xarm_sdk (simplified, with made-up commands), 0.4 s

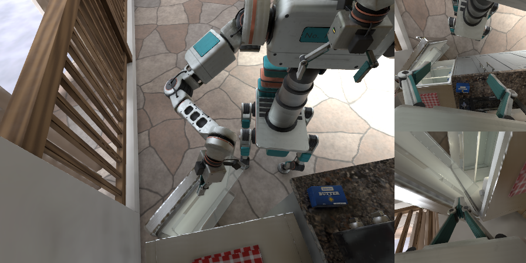R 626 -410 885, 35 -23 -91, 87 44 22, 0. L 338 -59 1204, 0 0 -100, 0 100 0, 144. Camera 826 -338 1663, -50 -14 -85, -14 99 -7
right.set_servo_cartesian([626.2, -410.3, 885.4, 166.2, 21.0, 111.9])
right.set_gripper_position(0)
left.set_servo_cartesian([337.8, -58.7, 1204.1, -180.0, 0.0, -179.9])
left.set_gripper_position(850)

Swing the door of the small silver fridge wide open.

right.set_servo_cartesian([667.0, -411.0, 850.2, 187.6, 21.2, 125.5])
right.set_gripper_position(2)
left.set_servo_cartesian([337.7, -58.7, 1204.1, -179.9, 0.0, -179.9])
